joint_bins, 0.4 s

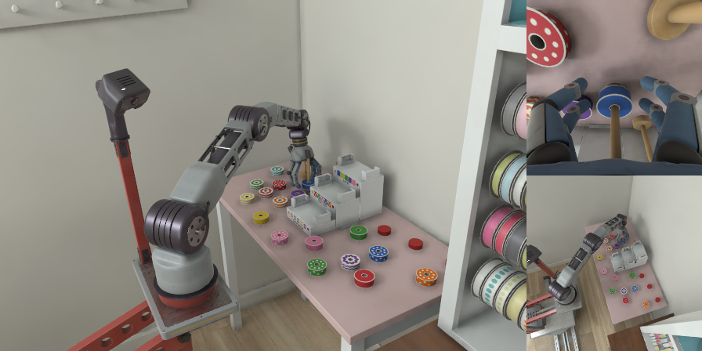R joints -36 65 48 -10 73 35, 922 397 34, 2 -19 -98, 100 8 0, 75, tips 18 -45 146, 18 46 146, -18 47 147, -18 -47 146. Torso joints 366. Base. Camera 84 -997 856, 38 81 -44, 89 -45 -6

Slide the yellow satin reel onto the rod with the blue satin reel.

128 117 129 129 136 123 153 128 128 128 128 128 128 128 128 128 128 128 128 128 128 128 128
